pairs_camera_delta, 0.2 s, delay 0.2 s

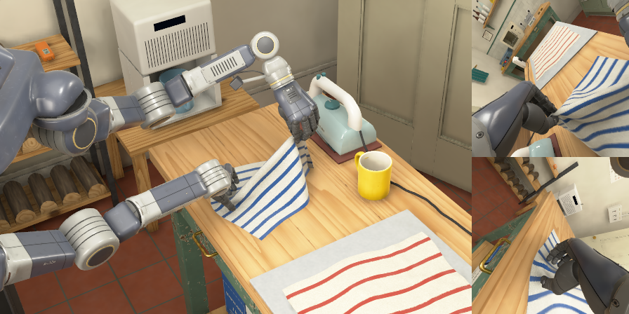R -19 106 1768, 42 58 70, -36 -60 71, 34, tips 15 23 124, 21 72 125, 4 72 125, -13 72 122, -28 74 109. L 153 -46 1749, 23 73 65, -45 -51 73, 0, tips 15 -31 124, 21 -45 124, 4 -45 125, -12 -47 122, -27 -49 109. Camera 1192, -7 -78 -62

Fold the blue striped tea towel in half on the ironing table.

R: position x=+1 y=+1 z=-2 rotation rx=+0.5 ry=-0.1 rz=+0.1 grip=-13 thumb thumb_x=+0 thumb_y=+6 thumb_z=+0 index index_x=+0 index_y=-6 index_z=+0 middle middle_x=+0 middle_y=-9 middle_z=+0 ring ring_x=+0 ring_y=-11 ring_z=+0 little little_x=+0 little_y=-9 little_z=+0 | L: thumb thumb_x=+0 thumb_y=-3 thumb_z=-1 index index_x=+0 index_y=+1 index_z=+0 middle middle_x=+0 middle_y=+0 middle_z=+0 ring ring_x=+0 ring_y=-1 ring_z=+0 little little_x=+0 little_y=+0 little_z=+0
